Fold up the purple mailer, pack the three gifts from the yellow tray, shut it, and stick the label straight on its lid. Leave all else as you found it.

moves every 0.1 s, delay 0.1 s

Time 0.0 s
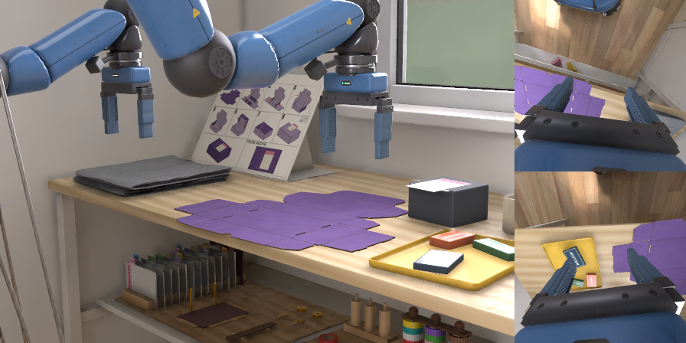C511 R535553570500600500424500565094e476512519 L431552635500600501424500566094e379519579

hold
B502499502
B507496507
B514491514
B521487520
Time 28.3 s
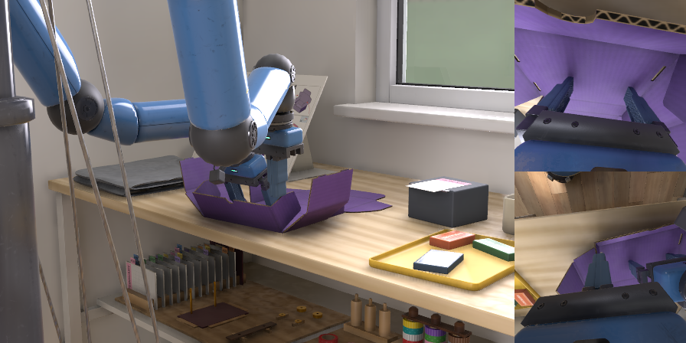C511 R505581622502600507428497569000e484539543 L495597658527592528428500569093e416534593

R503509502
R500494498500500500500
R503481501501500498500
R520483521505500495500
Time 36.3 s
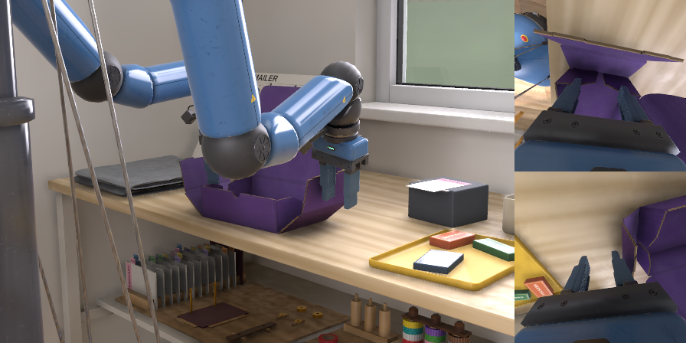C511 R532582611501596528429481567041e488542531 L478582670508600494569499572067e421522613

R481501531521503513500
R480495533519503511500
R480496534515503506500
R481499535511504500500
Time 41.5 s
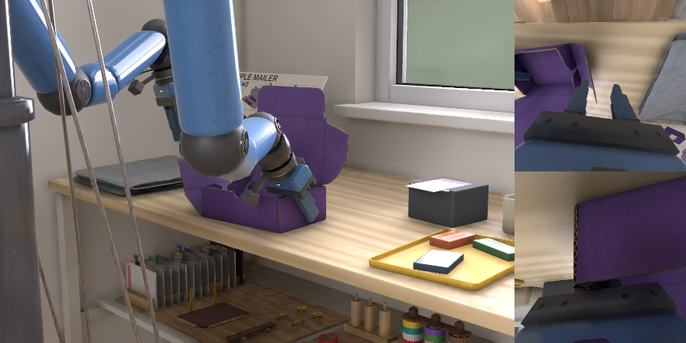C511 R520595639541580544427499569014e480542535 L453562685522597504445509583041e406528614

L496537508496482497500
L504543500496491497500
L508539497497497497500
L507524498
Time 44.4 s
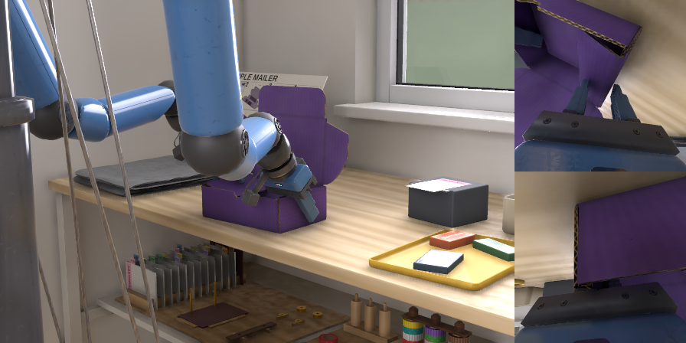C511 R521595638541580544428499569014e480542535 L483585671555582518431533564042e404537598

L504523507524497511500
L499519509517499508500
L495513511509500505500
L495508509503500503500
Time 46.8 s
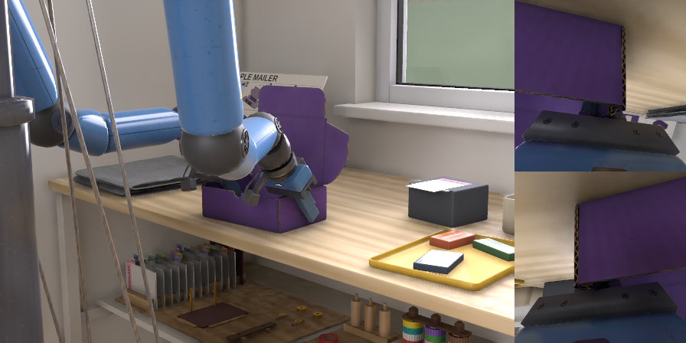C511 R521595638541580544428499569014e480542536 L482594675541579546426499567013e404539591

hold
L498519502
hold
R502515498501500498540 L498517502500500500518
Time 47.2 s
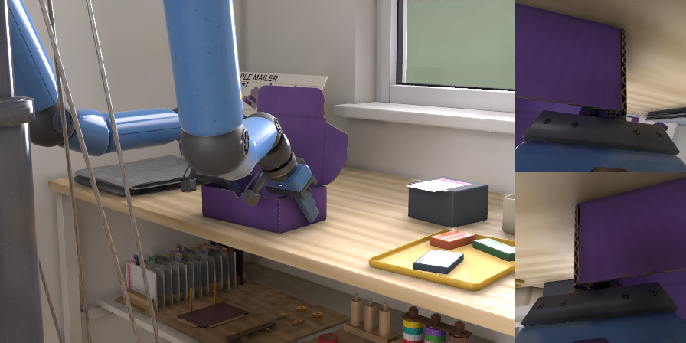C511 R521595638541580544427499569014e480542536 L482595674541579545426500567014e404539591

R502511500501500498540 L499514502
R502507501501499498540 L499509502
R502502503501499498540 L500505502
R502496504501499499540 L501499502
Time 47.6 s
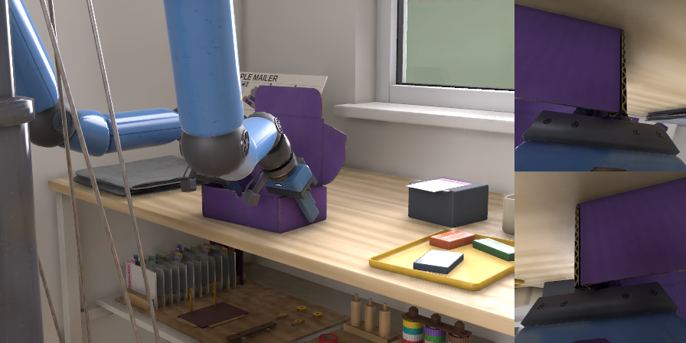C511 R521595638541580544427500569014e480542535 L482595674540580544426500567030e404539591

R502484503500499500540 L501490502501500499500
R501471499498499502529 L500479500499500501500
R500458493495499505500 L497464498496500504500
R503452484492499507500 L492455498493501506500
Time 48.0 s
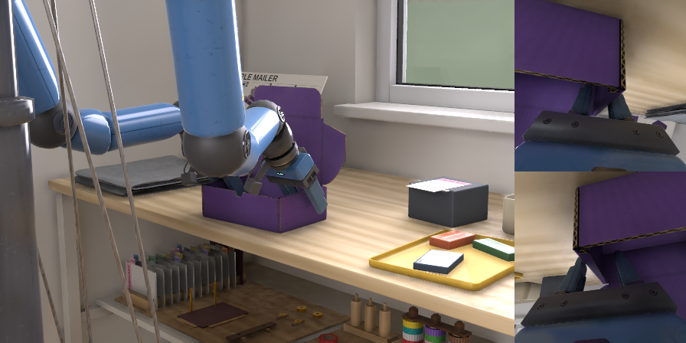C511 R521590639540581544426500568054e480542535 L482592675540580544426500567032e404539591

R515466469492498507500 L479459503489501506500
R527486457493496505500 L466470509486501506500
R533497450494496504500 L457480515484501506500
R534500449495496504500 L453487517484501505500
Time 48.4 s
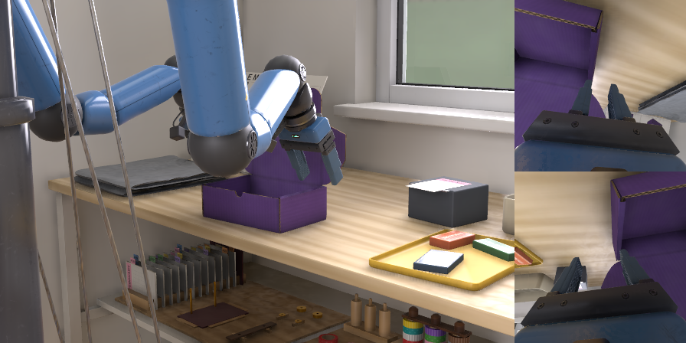C511 R527574626530589535424500565070e483542533 L473574676532590530426504567032e406537597

R533501448495496504500 L458490515486501504500
R533500448494496504500 L468493512489501503500
R534500448494496504500 L481496507494500502500
R535502448494496504500 L493499503498500501500
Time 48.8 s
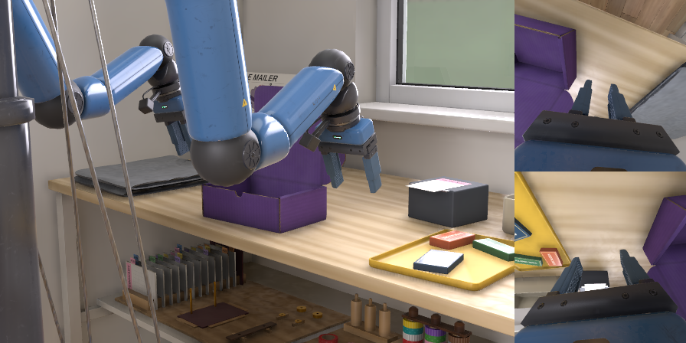C511 R542574604522593530420500560070e484544525 L455569683527596510427514567032e403532608

R534505448495496503500
R533510450495496503500
R532519452495497503500
R530526456496498502500
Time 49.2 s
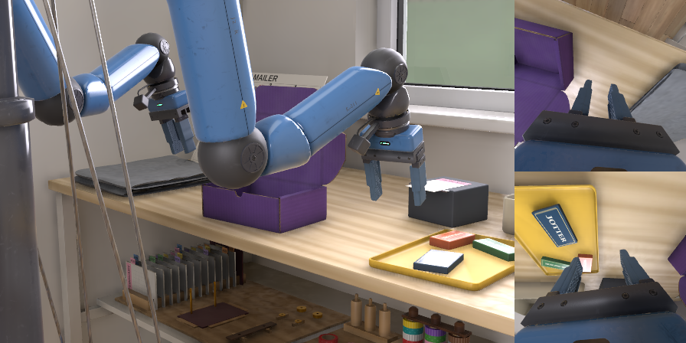C511 R557576581515596524416500554070e487544522 L454568683526596508427514567032e403532609

R525527463497498501500
R518523472498498501500
R510514485
R505506494499500500500
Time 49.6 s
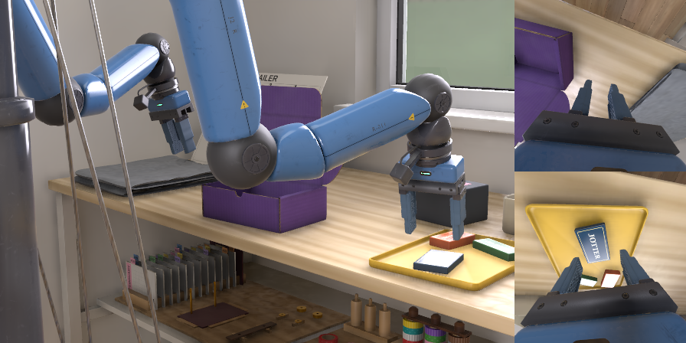C511 R568587565511597521414499551070e490544520 L454569684526596509427514567032e403532609

hold
hold
hold
hold
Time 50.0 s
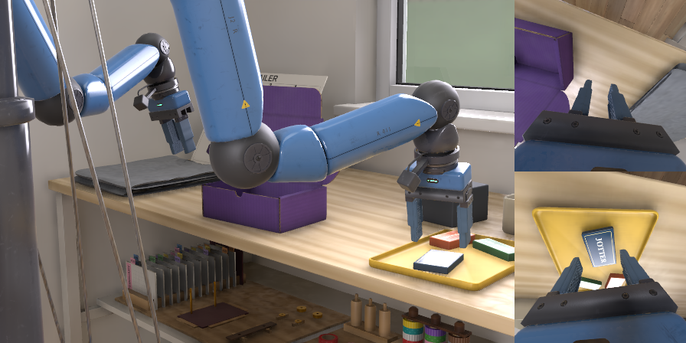C511 R570588563511597520414500551070e491543520 L454569684526596509427514567032e403532609

L500499499
R499500499 L499498499
R498500499 L498498499
L498499499
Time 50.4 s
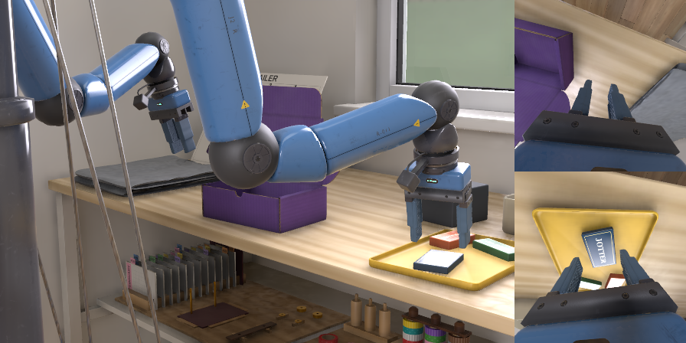C511 R569588563511597520414500551070e490543520 L453568683526596509427514567032e403532609

hold
hold
R500510502
R500519503
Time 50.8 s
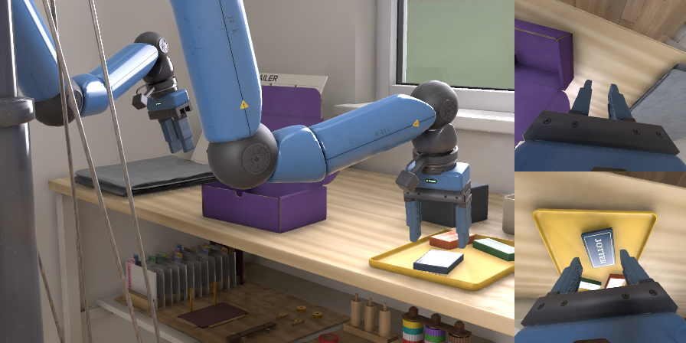C511 R569589563511597520414500551070e490544520 L453568683526596509427514567032e403532609

R499520502
R499515501
R500509500
R500505500
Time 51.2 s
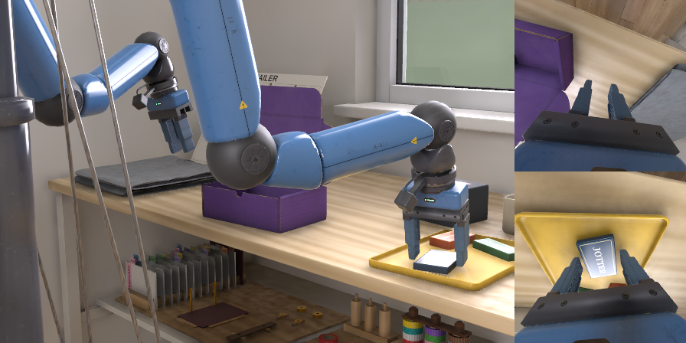C511 R569597564511597520414500551070e490544519 L453568683526596509427514567032e403532609

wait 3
R500500499500500500497
R500500499500500500496
hold
hold
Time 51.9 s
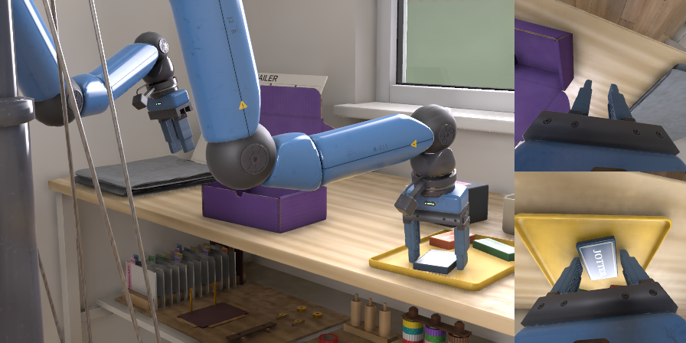C511 R569597564511597520414500551070e490544519 L453568683526596509427514567032e403532609

R500499500500500500497
hold
R500500500500500500497
hold
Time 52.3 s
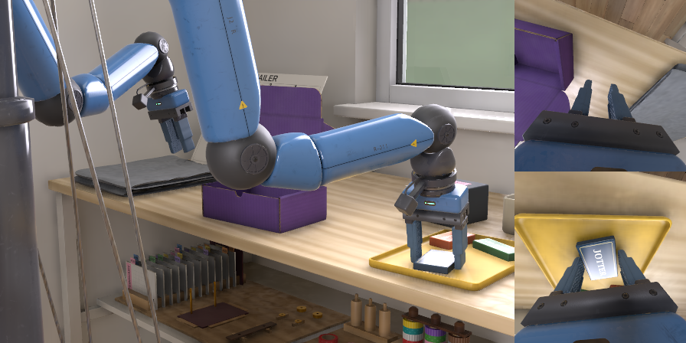C511 R569597564511597520414500551063e490544519 L453568683526596509427514567032e403532609

R500500500500500500497
hold
R500499500500500500497
hold
R500490500
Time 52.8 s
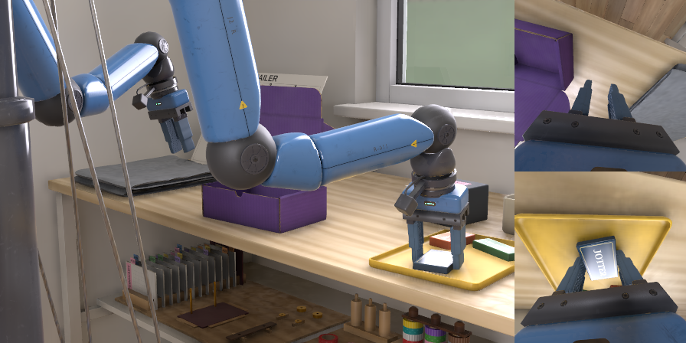C511 R569597564511597520414500551057e490544519 L453568683526596509427514567032e403532609

R499474501
R493462508
R484459519500501500500
R474469531500503500500
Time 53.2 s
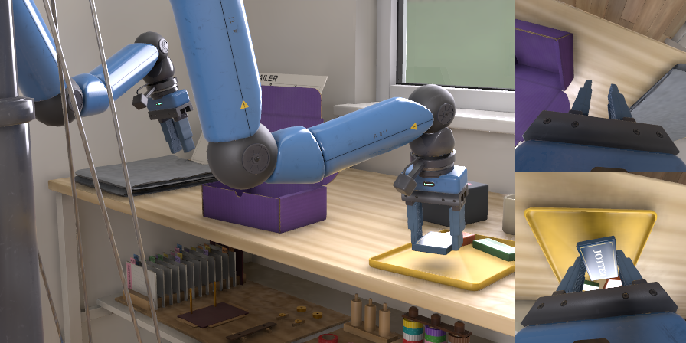C511 R569590565511597520414500551057e490544520 L453568683526596509427514567032e403532609

R466484541500503500500
R462494545500503500500
R461497546500503500500
R461498546500503501500
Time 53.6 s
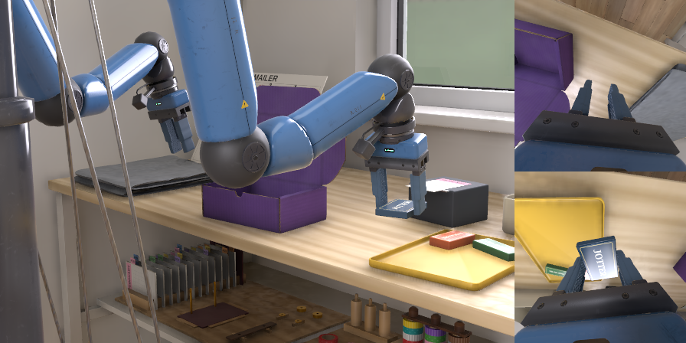C511 R554578582513597519416501555057e487544523 L453568683526596509427514567032e403532609

R462497545500503501500
R462497545500503500500
R461497546501503500500
R461497546501503500500
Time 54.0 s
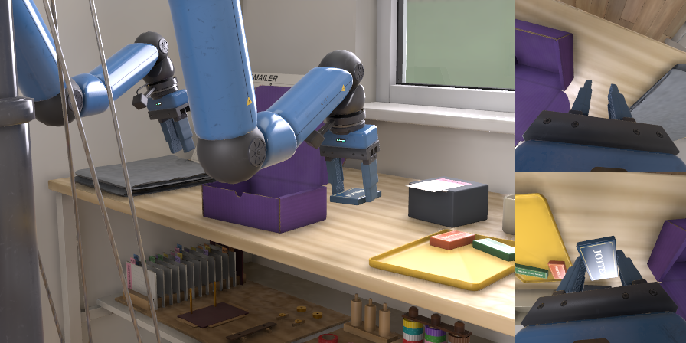C511 R537577602514598517419501559057e486543529 L453568683526596509427514567032e403532609

R462497546500503501500
R462496546500503501500
R462496546501503500500
R462497545501503500500
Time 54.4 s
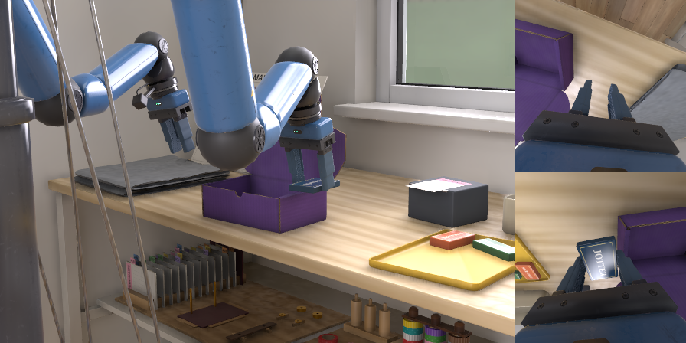C511 R519576623514598517422501563057e485540541 L453568683526596509427514567032e403532609

R461497545501503501500
R462499546501503500500
R463502546500502500500
R466505542
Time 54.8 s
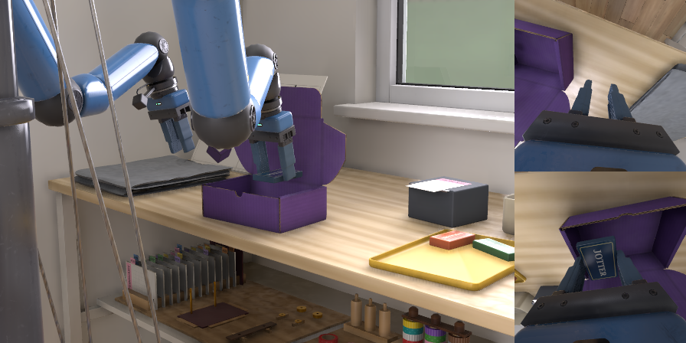C511 R502575643516597517426501567057e481534556 L453568683526596509427514567032e403532609

R473506535
R482505524
R492502511
hold
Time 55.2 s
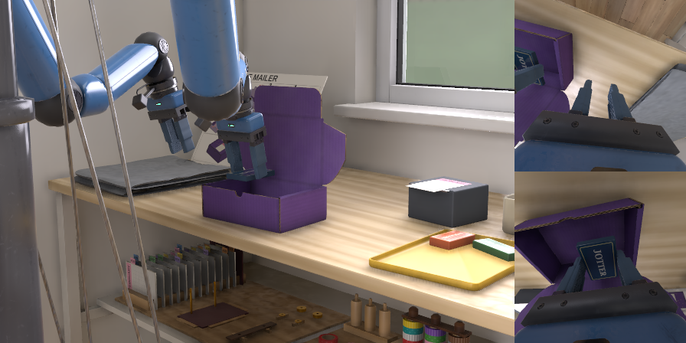C511 R490578659516597516426501567057e477525570 L453568683526596509427514567032e403532609

R500499500
hold
hold
hold
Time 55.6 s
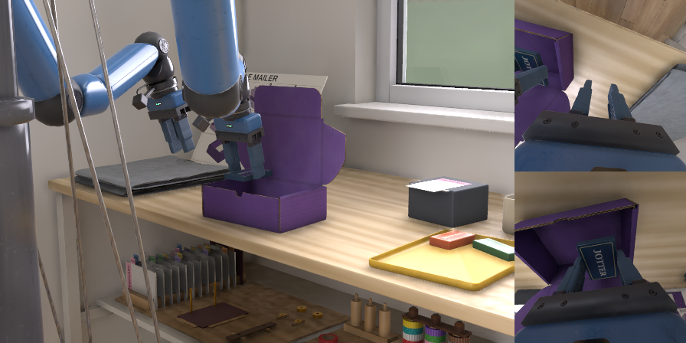C511 R489578660515597516426500567057e477525570 L453568683526596509427514567032e403532609

R501515500
R502531500
R502536500
R501534500501501500500
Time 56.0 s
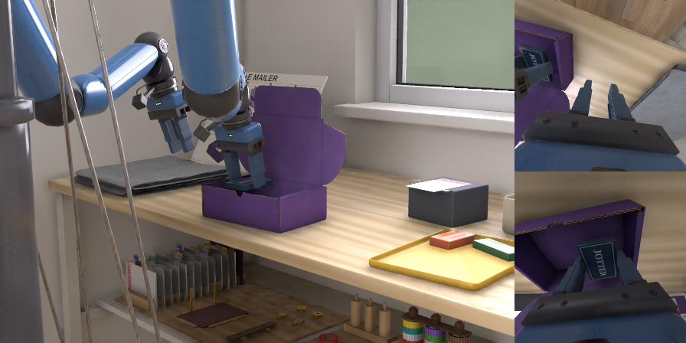C511 R489583660515597516426501567057e477525570 L453568683526596509427514567032e403532609

R500526500
R500516500
R500508500
R500504499
